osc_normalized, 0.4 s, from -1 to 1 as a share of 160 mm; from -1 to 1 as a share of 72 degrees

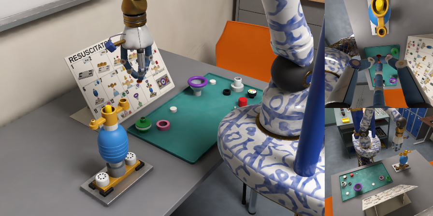R 415 209 323, -1 0 -100, 81 -58 0, 0, tips 0 -10 146, 8 5 146, -5 3 146. Base. Camera -248 896 833, 54 -64 -55, -78 -63 -3

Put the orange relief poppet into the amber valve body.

[0.073, 0.313, -0.081, 0.000, -0.001, 0.014, 1.00, 0.000, 0.000, 0.000, 0.000, -0.007, 0.000, -0.004, -0.004, 0.011, 0.000, 0.000, 0.000]
